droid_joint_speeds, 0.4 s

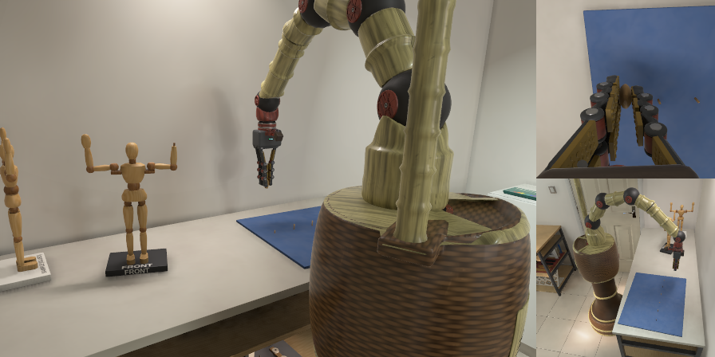R joints 34 37 31 66 -1 47 -7, 599 -388 997, -2 0 -100, -44 -90 1, 12. Torso joints 373. Base. Camera -144 776 1341, 52 -82 -24, -84 -54 3

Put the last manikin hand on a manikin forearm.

[-0.25, -0.36, 0.04, 0.29, 0.05, 0.05, 1.15, 1.00, 0.000, 0.000, 0.000, 0.000]
